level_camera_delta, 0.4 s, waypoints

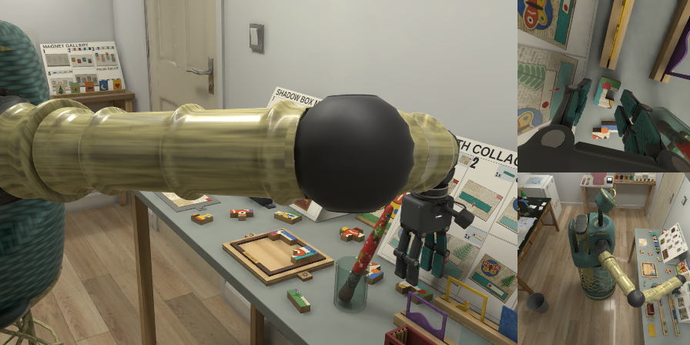R 309 499 901, 0 100 0, -88 0 -48, 52. Camera 1355, 0 33 95, 100 -1 0

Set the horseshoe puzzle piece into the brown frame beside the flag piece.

R495532497500499500495
